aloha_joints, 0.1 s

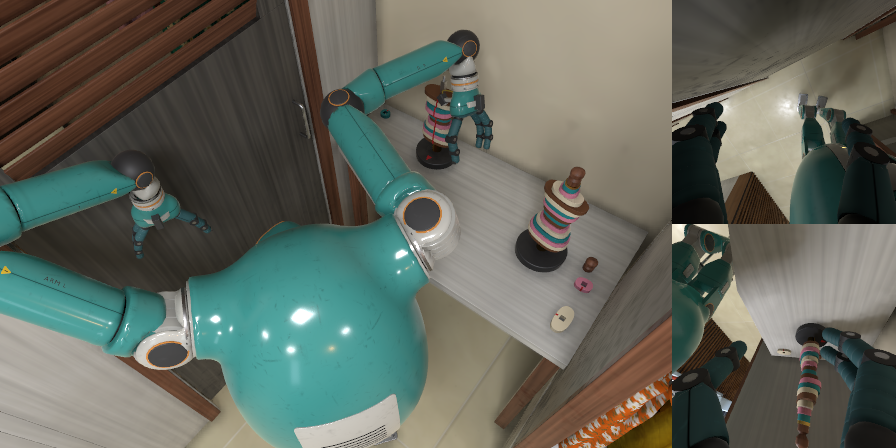R joints 103 6 102 100 -122 -99 -25, 286 -464 239, -48 4 -88, 37 -90 -24, 84, tips 0 -51 146, 12 50 146, -12 50 147. L joints -6 140 33 137 -53 66 -29, 267 246 277, 6 8 -100, 6 -100 -8, 126, tips 0 75 145, 12 -74 147, -12 -74 147. Torso joints 485. Base. Camera -395 -12 1113, 56 -8 -82, -30 -95 -10
[-0.108, 2.438, 0.571, 2.389, -0.917, 1.145, -0.502, 1.00, 0.000, 0.075, 0.145, 0.012, -0.074, 0.147, -0.012, -0.074, 0.147, 1.804, 0.100, 1.776, 1.749, -2.122, -1.736, -0.433, 0.66, 0.000, -0.051, 0.146, 0.012, 0.050, 0.146, -0.012, 0.050, 0.147, 0.485, 0.000, 0.000, 0.000]

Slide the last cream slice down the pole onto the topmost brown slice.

[-0.108, 2.438, 0.570, 2.390, -0.918, 1.144, -0.501, 1.00, 0.000, 0.075, 0.145, 0.012, -0.074, 0.147, -0.012, -0.074, 0.147, 1.770, 0.079, 1.826, 1.918, -2.094, -1.671, -0.550, 0.67, 0.000, -0.051, 0.146, 0.012, 0.051, 0.147, -0.012, 0.049, 0.147, 0.485, 0.000, 0.000, 0.000]
